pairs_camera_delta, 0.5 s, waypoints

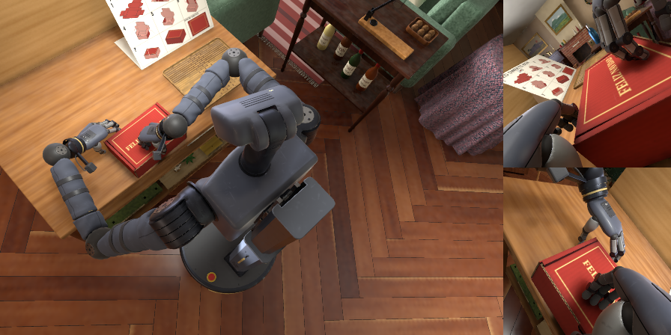R -348 -67 1106, -7 41 91, -95 -31 7, 46, tips 15 17 124, 21 78 125, 4 77 125, -13 78 122, -28 80 109. L -526 -101 1148, 3 9 100, -55 83 -6, 85, tips 15 3 124, 21 -97 125, 4 -97 125, -12 -97 122, -27 -94 107. Base. Camera 1917, 16 -37 -91

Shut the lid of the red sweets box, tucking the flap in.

R: position x=+7 y=-10 z=-21 rotation rx=+0.0 ry=+0.3 rz=-0.1 grip=+29 thumb thumb_x=+0 thumb_y=-17 thumb_z=+0 index index_x=-1 index_y=+18 index_z=+0 middle middle_x=+0 middle_y=+17 middle_z=+0 ring ring_x=+0 ring_y=+16 ring_z=+0 little little_x=+0 little_y=+15 little_z=-2 | L: position x=-13 y=-5 z=-9 grip=+5 thumb thumb_x=+0 thumb_y=+3 thumb_z=+0 index index_x=+0 index_y=-2 index_z=+0 middle middle_x=+0 middle_y=-3 middle_z=+0 ring ring_x=+0 ring_y=-3 ring_z=+0 little little_x=-1 little_y=-4 little_z=-2 | base forward=+0 left=+0 turn_left=+0.0
